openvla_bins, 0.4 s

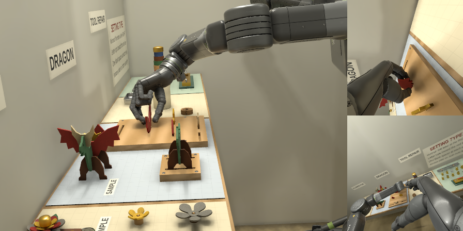R 278 -410 1196, -25 69 -68, -93 4 37, 96, tips 15 -12 123, 21 106 124, 4 106 125, -13 107 122, -28 104 102. L -65 8 1072, 3 92 -39, 100 -5 -4, 16, tips 15 -31 124, 24 -62 125, 6 -62 125, -10 -40 66, -21 -39 59. Base. Camera 325, -6 -96 -28

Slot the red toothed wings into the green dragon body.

128 128 128 128 128 128 255 128 128 128 128 128 128 128 128 128 128 128 128 128 128 128 128 129 127 128 128 128 41 128 128 128 128 128 128 128 128 128 128 128 128 128 128 128 128 128 128
